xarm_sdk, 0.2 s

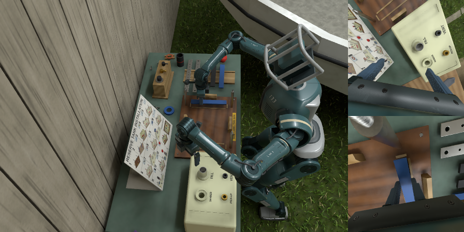R 472 -193 65, 0 0 -100, 3 -100 0, 29. L 490 329 292, 0 0 -100, -71 71 0, 110. Base. Camera 354 1143 1593, 14 -61 -78, -99 -12 -8
right.set_servo_cartesian([472.2, -193.5, 64.6, -179.9, 0.0, 1.7])
right.set_gripper_position(221)
left.set_servo_cartesian([489.9, 329.1, 292.5, -179.9, -0.1, -134.9])
left.set_gripper_position(850)
base.move(0.0, 0.0, 0.0)

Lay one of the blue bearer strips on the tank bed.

right.set_servo_cartesian([471.7, -193.2, 54.5, -179.9, 0.0, 0.6])
right.set_gripper_position(0)
base.move(-0.1, -0.1, 0.0)
